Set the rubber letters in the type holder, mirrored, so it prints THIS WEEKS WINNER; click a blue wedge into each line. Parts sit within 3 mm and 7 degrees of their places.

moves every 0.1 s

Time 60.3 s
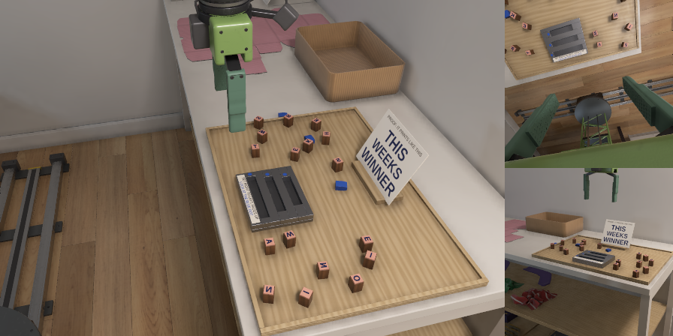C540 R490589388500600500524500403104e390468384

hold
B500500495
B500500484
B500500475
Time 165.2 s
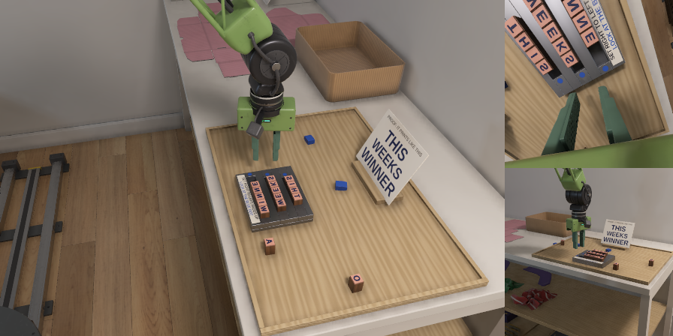C540 R506652435500600499400500508030e430503412

R522500563500529500500
R522500562501529500500
R522500562501528499500
R521501560500527499500
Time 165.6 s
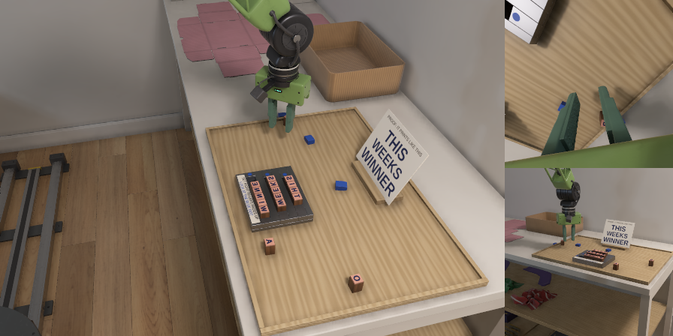C540 R514652458500600500410500544030e433512428

R519502553500525500500
R515503542501520500500
R509504526501512499500
R505503513500506499500
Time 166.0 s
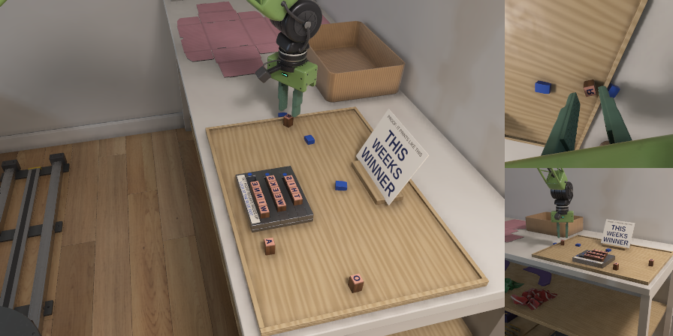C540 R521653478500600500428500569030e436521439

hold
hold
R500500500
hold
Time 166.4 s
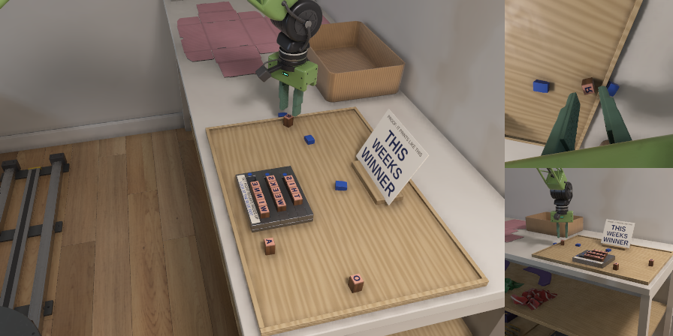C540 R521653478500600500428501570030e436521439

hold
R499508500
R499515499501500500500
R500516499
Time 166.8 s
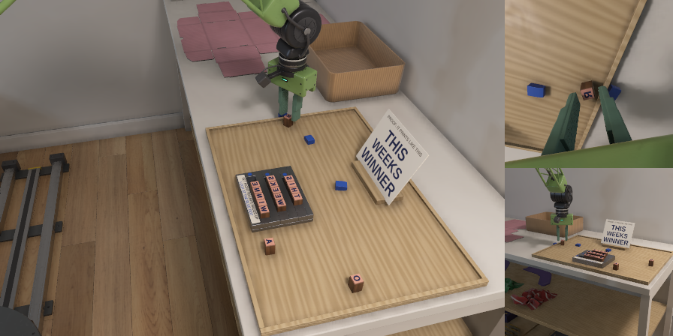C540 R521658478500600500428500570030e437523440

R500510499500500500481
R500505501
hold
hold
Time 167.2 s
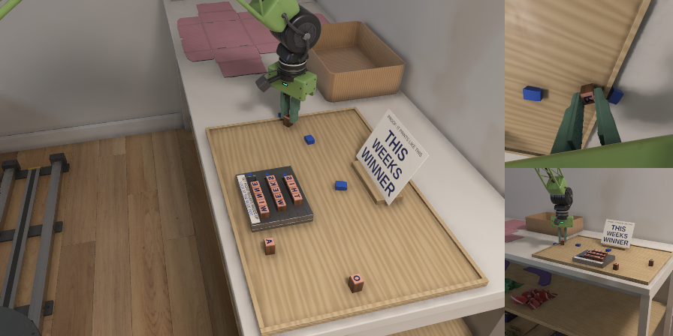C540 R521659478500600500428500570017e438525440

hold
R500500500500500500493
R499499499500500500504
R498493496500498500500
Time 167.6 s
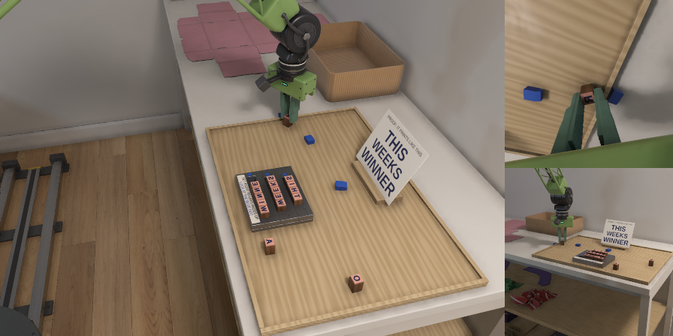C540 R521659478500600500428500569017e438524440

R496486489500495500500
R491480475500488499500
R485479461500481498500
R479484448500475497500
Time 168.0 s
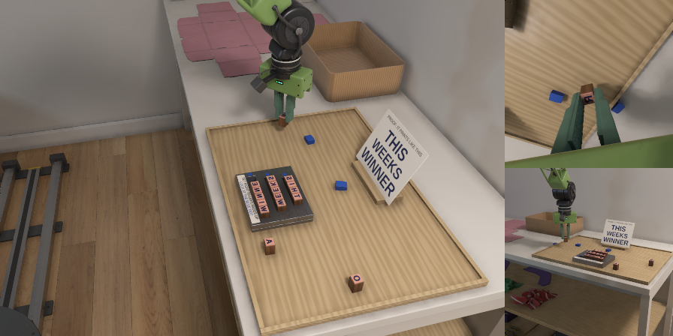C540 R516651465503600501415502552017e434515433

R475493440500470497500
R474499437499468497500
R475499437499468497500
R475499439498469497500
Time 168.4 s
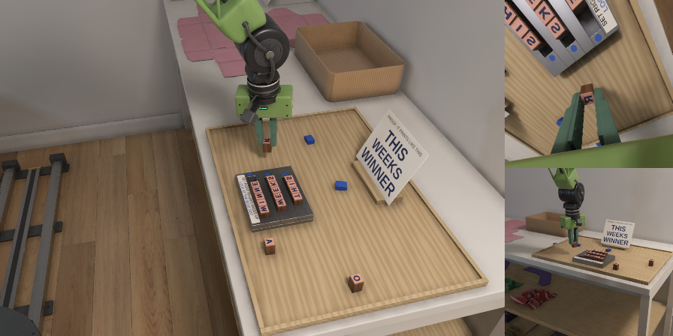C540 R505650438508600502401507508017e428502417

R477500442498471497500
R481503455498477497500
R488506469498484498500
R494508485499492500500
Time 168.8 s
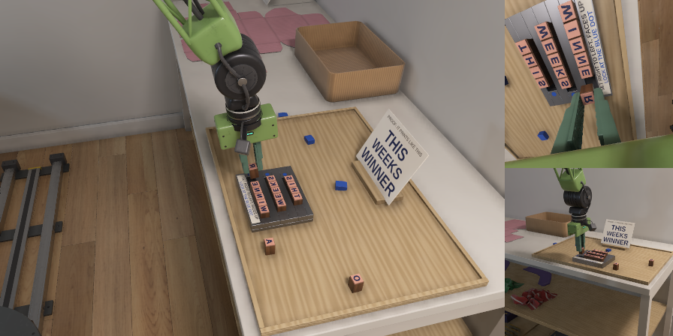C540 R498652420511599503403511477017e425496405

R498507494
hold
hold
hold
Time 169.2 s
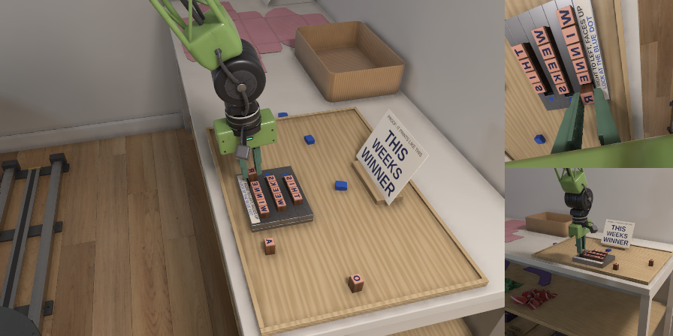C540 R498653420510599503403510477017e425496404

R500502500499499499500
R500504500
R501505500
R500504500500500501500
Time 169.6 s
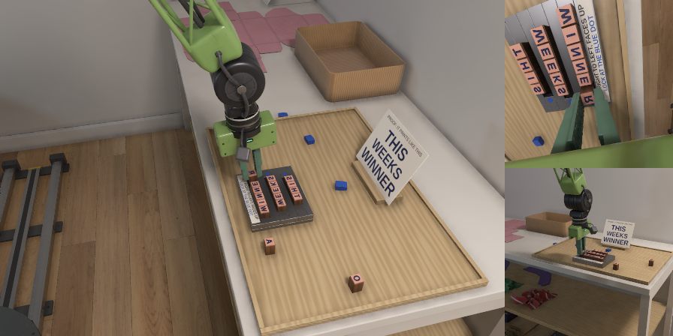C540 R498654420511599502404511476017e426497405

R498502499500500502500
R499503499499500503500
R501504498499500505500
R501505498499500506500
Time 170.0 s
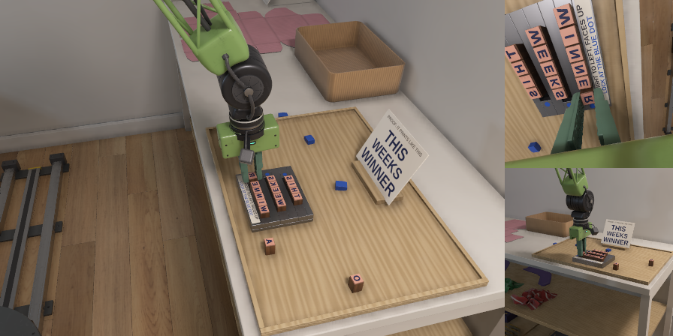C540 R498656419506600501403506476017e428499405

R501505498499500505500
R501506499499500503500
R500504499499500502500
R500501500
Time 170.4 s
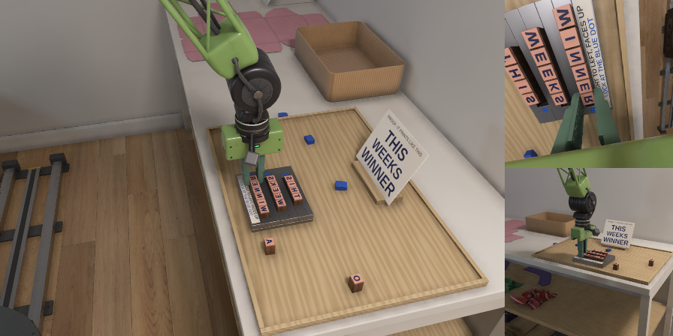C540 R498658419500600500403500476017e431502405

hold
hold
R500501500500500500510
R500501500500500500508
hold
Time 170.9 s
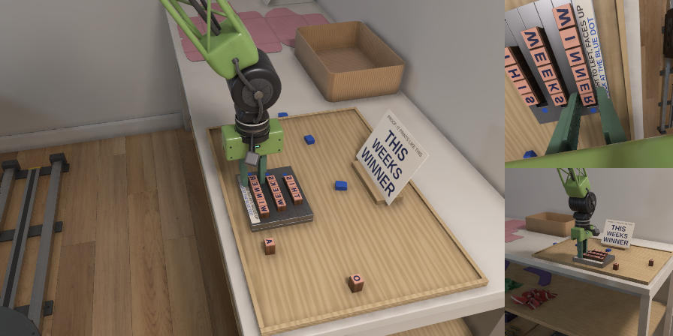C540 R498658419500600499403500476025e431502405

hold
R500497500
R500492500
R502487501501500500500
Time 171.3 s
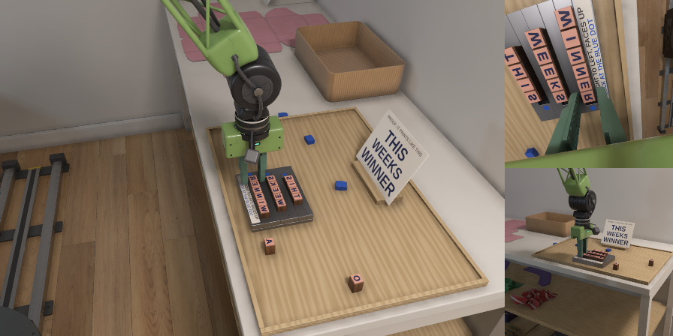C540 R498656419500600500403500476025e430501405

R504486505502500500500
R510489513505499502503
R520494524510498504503
R530499535515498505500
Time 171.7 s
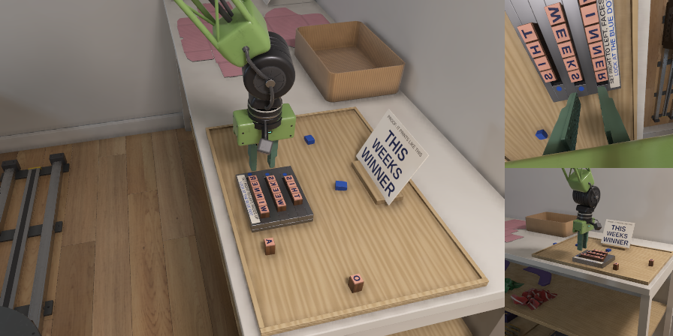C540 R505652426496599510403499474028e430501405

R538500545518497506500
R542498551521496506500
R544500552522496506500
R541502548522497505500
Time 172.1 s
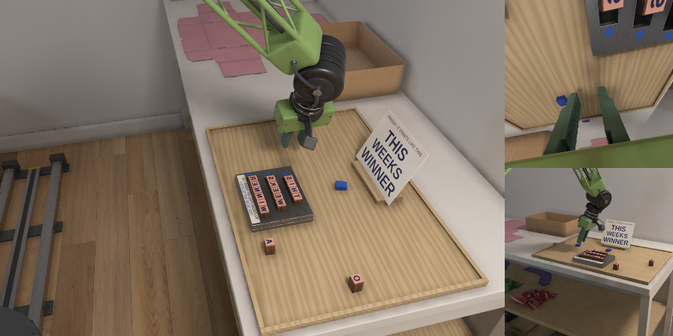C540 R522651448486592538405498468028e443516407

R536508543519497504500
R528511532515498503500
R517511520510499502500
R508508509
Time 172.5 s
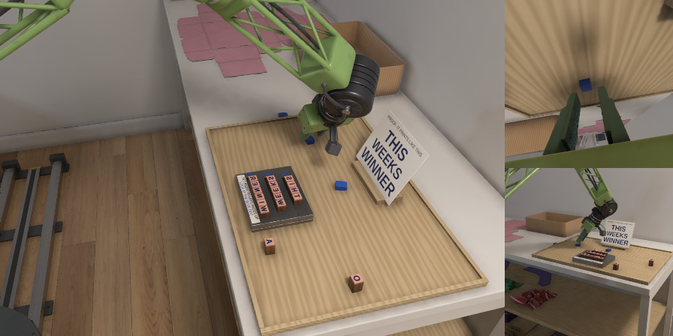C540 R531655459480583552406500465028e453532409

hold
R501501501
R500500500501500500500
hold
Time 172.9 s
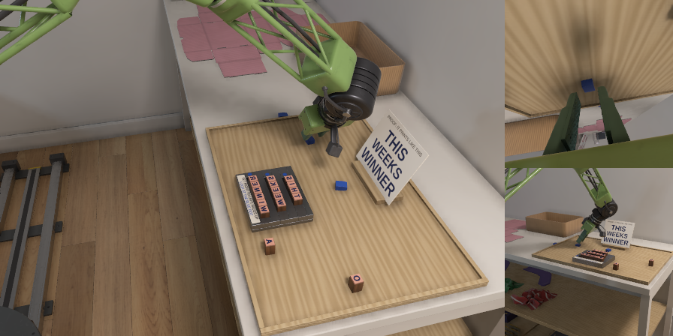C540 R532656460480582554406500465028e454534409

hold
R500506499
R500513499
R500514499
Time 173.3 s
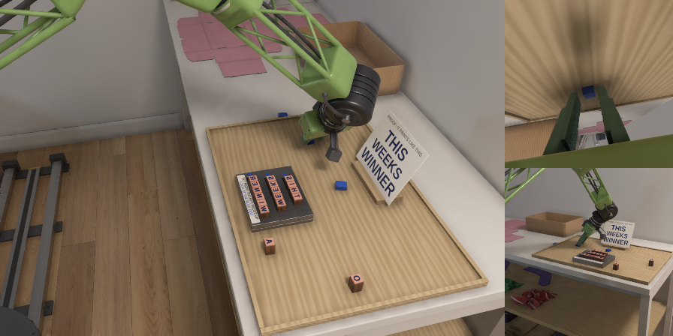C540 R532659460480582554406500465028e455535409

R500509500500500500481
R500504500
hold
R500500500
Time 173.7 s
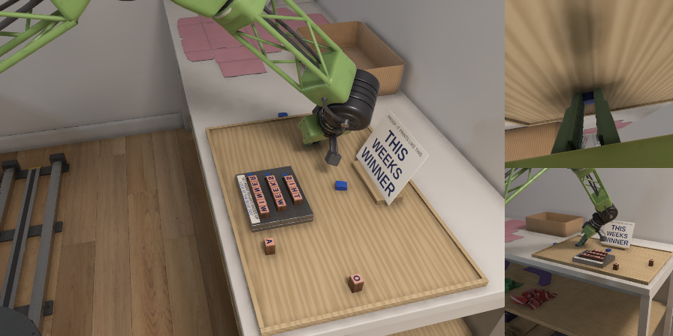C540 R532661460480582554406500465017e456537409

hold
hold
R500499500499500500500
R499493498498500500500
R498487496495500501500
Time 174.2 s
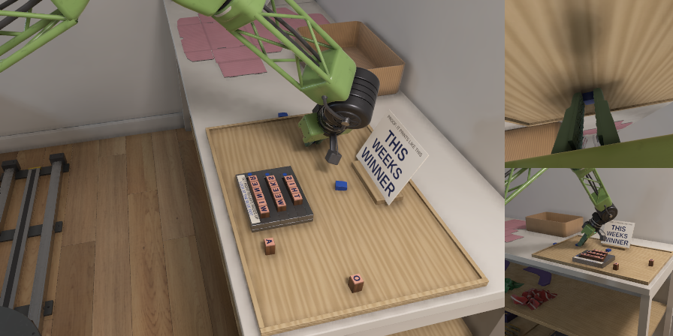C540 R532661460480582553406500465016e455536409

R494482490489499504500
R491482485482498505500
R488487480476498505500
R486494477472498504500
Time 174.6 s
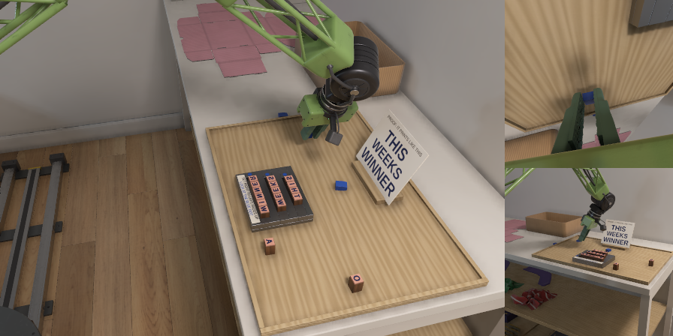C540 R528653453475591532407486465016e451530412

R487500474470499503500
R488499473470499500500
R489498474471499497500
R489498475472499495500
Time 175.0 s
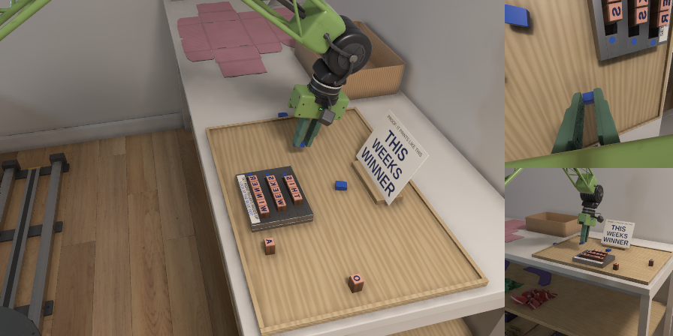C540 R523652442475596491407473473016e447527421

R490497475472498492500
R491496475473498489500
R492496476474498486500
R493495476474498484500
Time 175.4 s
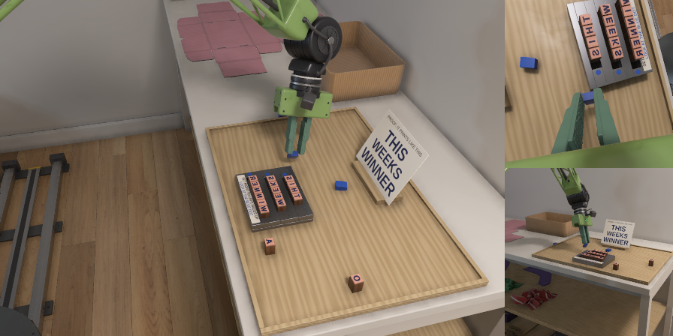C540 R520651431490589455404480481016e441523429

R493494477475497482500
R493494478476496480500
R494497481479496481500
R496500486483496483500
